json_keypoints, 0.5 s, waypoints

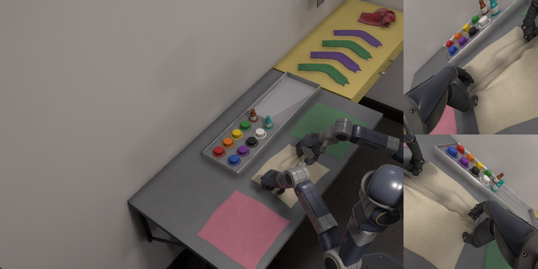R 467 -107 814, 0 5 -100, 100 3 0, 38, tips 16 22 124, 23 76 125, 6 74 123, -10 40 61, -21 40 55. L 484 103 814, 0 -5 -100, -99 13 0, 34, tips 16 -28 123, 23 -77 125, 6 -76 124, -9 -40 61, -20 -39 55. Base. Camera -64 961 2207, 51 -47 -72, -76 -65 -11
{"right": {"points": [467.4, -113.1, 934.2, 438.2, -107.4, 814.4, 495.8, -105.8, 814.3], "thumb": [15.6, 22.4, 123.6], "index": [22.9, 76.0, 125.0], "middle": [6.1, 74.1, 123.3], "ring": [-9.6, 40.1, 61.1], "little": [-20.7, 39.7, 55.0]}, "left": {"points": [484.0, 109.4, 933.8, 457.0, 107.0, 813.9, 510.3, 99.9, 814.1], "thumb": [16.1, -28.1, 122.5], "index": [23.1, -77.4, 124.9], "middle": [5.9, -76.3, 123.9], "ring": [-9.4, -39.8, 61.1], "little": [-20.4, -38.9, 55.1]}, "base": [0.0, 0.0, 0.000]}

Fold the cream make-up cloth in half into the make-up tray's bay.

{"right": {"points": [468.8, -111.6, 931.3, 439.5, -107.6, 811.3, 498.1, -106.0, 811.4], "thumb": [14.8, 18.8, 124.5], "index": [23.7, 76.4, 125.6], "middle": [6.1, 75.5, 125.1], "ring": [-9.7, 40.1, 60.7], "little": [-20.2, 39.9, 54.5]}, "left": {"points": [483.3, 109.1, 931.5, 454.4, 107.3, 811.4, 512.6, 99.8, 811.8], "thumb": [14.8, -19.0, 124.0], "index": [23.2, -75.3, 124.5], "middle": [6.0, -76.2, 124.9], "ring": [-9.5, -39.9, 60.5], "little": [-19.8, -38.9, 54.4]}, "base": [0.4, 0.0, 0.000]}
